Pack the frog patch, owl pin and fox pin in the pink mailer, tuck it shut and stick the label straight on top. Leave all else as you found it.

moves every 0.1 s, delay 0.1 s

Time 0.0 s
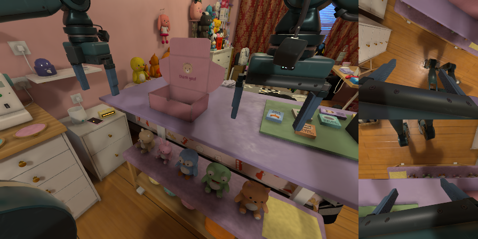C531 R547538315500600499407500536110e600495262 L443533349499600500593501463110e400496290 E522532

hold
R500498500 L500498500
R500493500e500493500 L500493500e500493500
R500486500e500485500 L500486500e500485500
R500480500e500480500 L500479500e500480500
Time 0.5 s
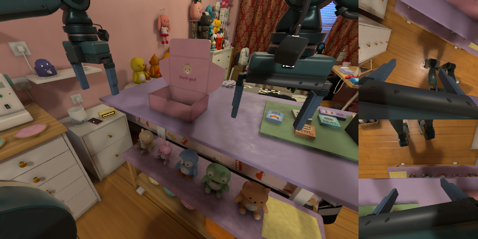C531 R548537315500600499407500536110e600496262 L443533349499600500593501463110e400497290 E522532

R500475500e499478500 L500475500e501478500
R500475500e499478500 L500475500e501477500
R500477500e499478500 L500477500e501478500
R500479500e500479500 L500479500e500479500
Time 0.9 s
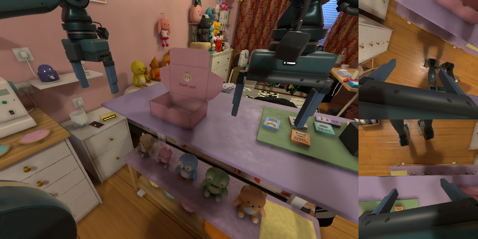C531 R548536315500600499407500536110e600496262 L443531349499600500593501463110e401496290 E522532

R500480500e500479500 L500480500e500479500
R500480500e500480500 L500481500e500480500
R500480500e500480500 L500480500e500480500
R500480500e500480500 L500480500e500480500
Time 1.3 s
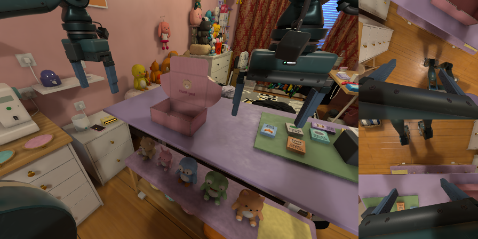C531 R548536315500600499407500536110e599496262 L443531349499600500593501463110e401496290 E522532

R500480500e500480500 L500479500e500479500
R500480500e500480500 L500480500e500479500
R500482500e501480500 L500482500e499481500
R500486500e502481500 L500486500e498482501
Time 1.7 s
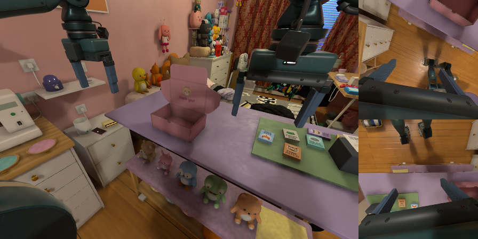C531 R548536315500600499407500536110e599496262 L443531349499600500593501463110e401496290 E522532

R500493500 L500493500
hold
hold
hold
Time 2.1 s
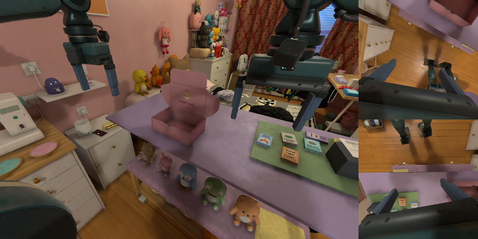C531 R548538315500600499407500536110e600495262 L443533349499600500593501463110e400496290 E522532

hold
hold
E488501
E461505
E428509
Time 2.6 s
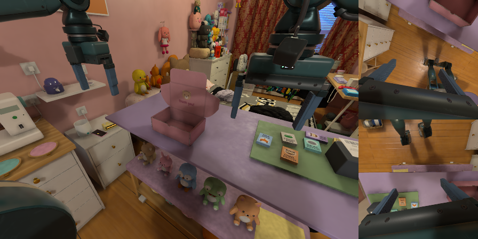C531 R547537315500600499406500535110e600495263 L441533349499600500593501464110e400496289 E522532

E402512
E392513
E403511
E433508
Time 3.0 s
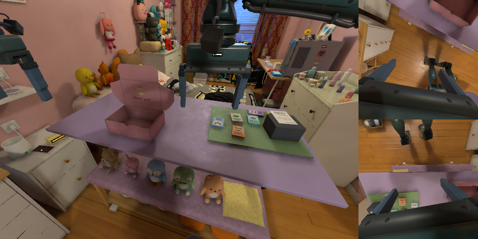C534 R514537325500600499400500500110e581494294 L403532319499600500600501499110e385495249 E501534

hold
hold
hold
hold
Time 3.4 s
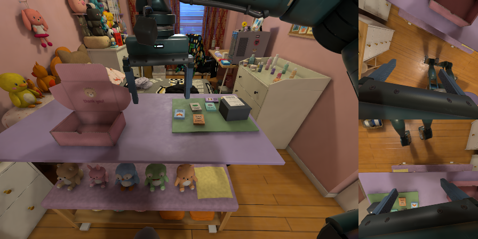C535 R491536325500600499403500477110e565494310 L385531294499600499598501522110e383494222 E488536

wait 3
B503500505
B511500518
B521501535
B530501549
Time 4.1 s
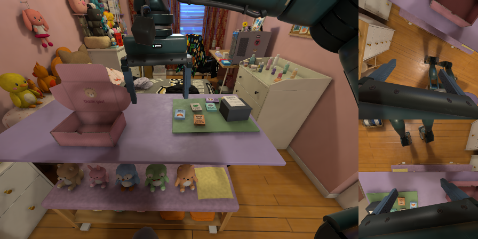C535 R491536325500600500403500477110e564494311 L385531294499600500598501522110e383494222 E488536

B536502559
B541502566
B542503569
B541503568
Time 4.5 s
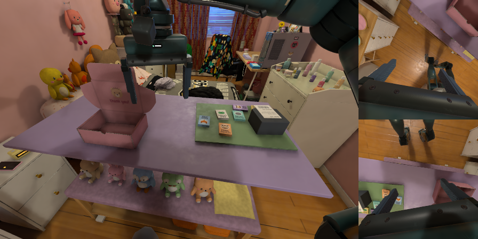C535 R491536325500600500403500477110e564494311 L385531294499600500598501522110e383494221 E488536

B537502562
B531501552
B523501538
B513501522
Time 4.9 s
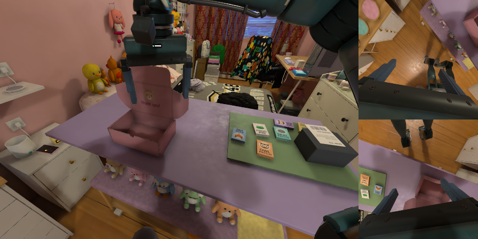C536 R491536325501600499403500477110e564494310 L385532294500600499598500522110e384494221 E488536

hold
hold
hold
hold
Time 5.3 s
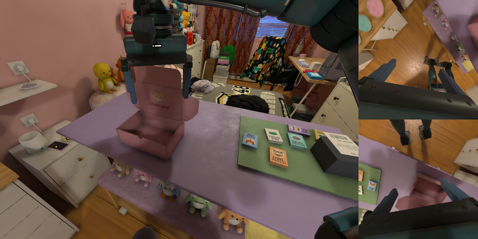C535 R491536325501600499403500477110e564494311 L385531294500600500598500522110e383494221 E488536

hold
hold
hold
R509503502500501500483
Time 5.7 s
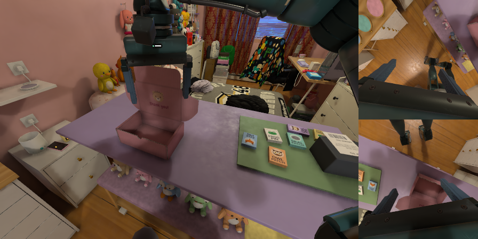C535 R491536325500600499403500477110e564494311 L385531294500600499598501522110e384494221 E488536

R520506504501503500467
R536510507501505500500
R549513510501507500468
R557516512501508500500e551512491
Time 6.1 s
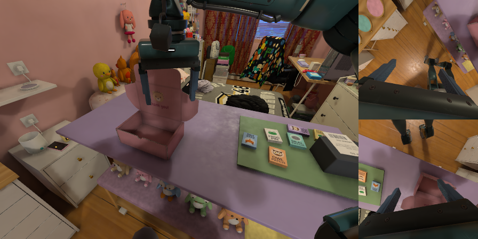C535 R500538327500600501402500481091e573496311 L385531294500600499598501522110e384494221 E488536

R560517512502508499500e552514486
R560517512502509499500e550517484
R561517512502509499500e548521482
R560516512502508499500e544522479
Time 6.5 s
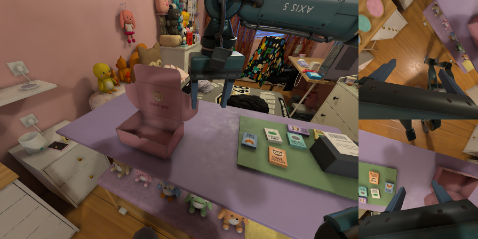C535 R525546333501600503400501494068e595502306 L385531294500600499598500522110e384494221 E488536

R561517512502508499500e540523477
R561517513502509499500e537524475
R560517513502509499500e533525475
R560517512502509499500e529526475
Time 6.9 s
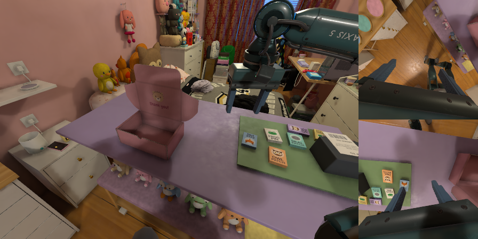C535 R551553339502600506400501506068e614512296 L385531294500600500598501522110e384494221 E488536

R561517512502509499500e525525475
R561517512502508499500e521522475
R561517513502508499500
R561516513502509499500
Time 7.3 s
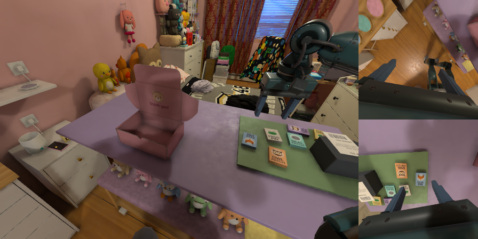C535 R577560344503600509402502519068e625523285 L385531294500600499598501522110e383494221 E488536

R561516513502509499500
R560517513502509499500
R561517513502509499500
R561517513502508499500
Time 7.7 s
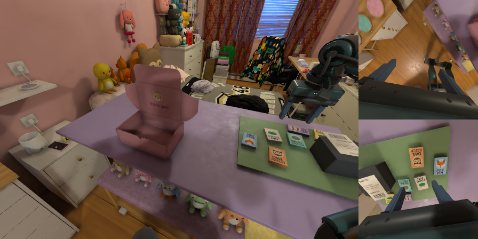C535 R604568350505599510405501532068e630531277 L385531294500600499598501522110e383494221 E488536

R561516513502508499500
R561516514503509499500
R560516514503509499500
R558515513502508499500
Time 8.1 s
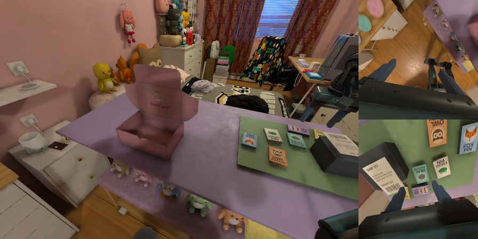C535 R630575356507599512410501544068e631534275 L385531294500600500598501522110e383494221 E488536

R553514512502507499500e493492516
R540510510502506499500
R527504508502504499500
R512502505502502499500
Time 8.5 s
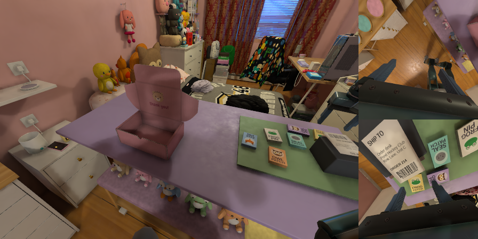C535 R652581361509599513415500553068e629532280 L385531294499600499598501522110e383494221 E488536

hold
R500499501
R500499501500500500500
hold
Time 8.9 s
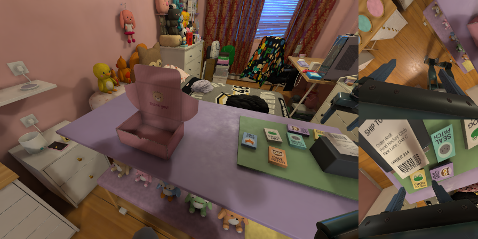C535 R656582362510598515416500555068e628532282 L385531294499600499598501522110e383494221 E488536

hold
R501505502
R503511504
R505520506501499499500
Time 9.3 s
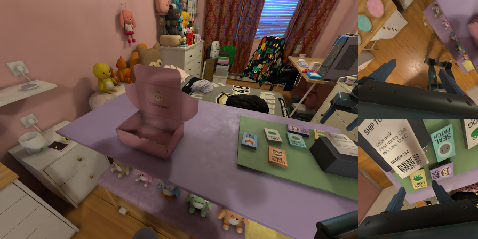C535 R656583362510598515416500555068e628532282 L385531294499600499598501522110e384494221 E488536

R506528508
R506531508
R506529508
R505525506
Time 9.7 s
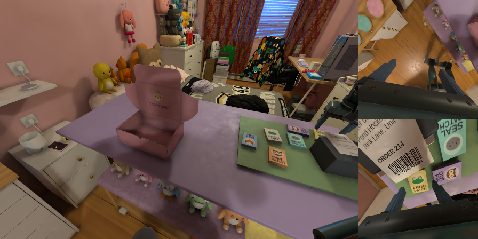C535 R658594366510598515416500554068e626534287 L385531294499600499598501522110e383494221 E488536

R503521504
R501514502
R501509501
hold
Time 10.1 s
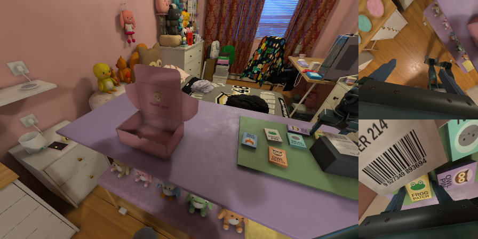C535 R659603367510598515416500554068e623536291 L385531294499600499598501522110e383494221 E488536

hold
hold
R500502500501500500476
hold
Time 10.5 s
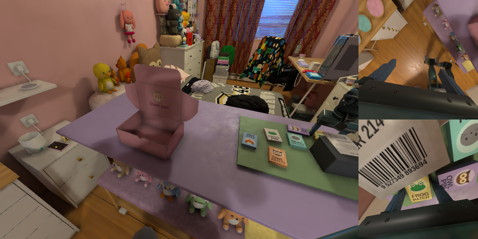C535 R659604368510598515416500554068e623537291 L385531294500600500598501522110e384494221 E488536

hold
hold
hold
hold
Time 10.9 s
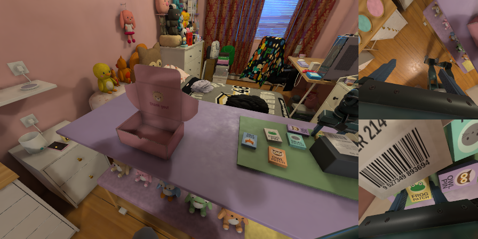C535 R660604367511598516416500554055e624537291 L385531294500600500598501522110e384494221 E488536

hold
R499502501
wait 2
R499495500
R498486499
R498471497
R495459496
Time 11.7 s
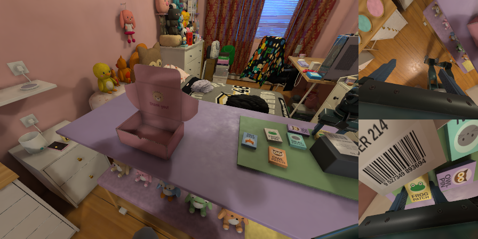C536 R659601367510598516416500554054e624536289 L385531294499600499598501522110e383494221 E488536

R485458495499499500500
R474466494499499500500
R458479492500499500500
R445492489499499501500
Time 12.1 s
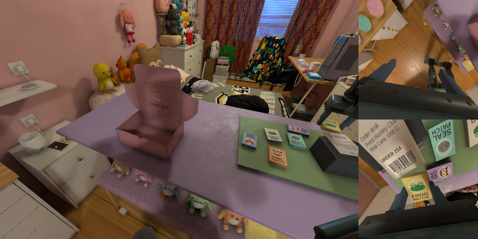C535 R653584365511598517415500553054e628532283 L385531294499600499598501522110e383494221 E488536

R439498488499498501500
R436500488
R434501487499498501500
R434501487
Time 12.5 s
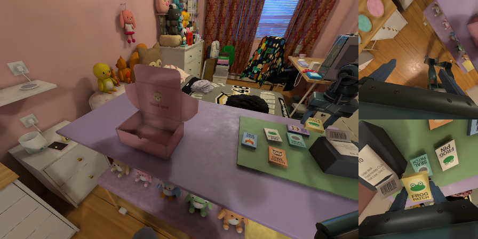C535 R629581360510598516414500551054e631534276 L385531294499600499598501522110e383494221 E488536

R436501488500498501500e497494504
R437501488e495491510
R436500488499498501500e493489515
R436500487499498501500e489488521
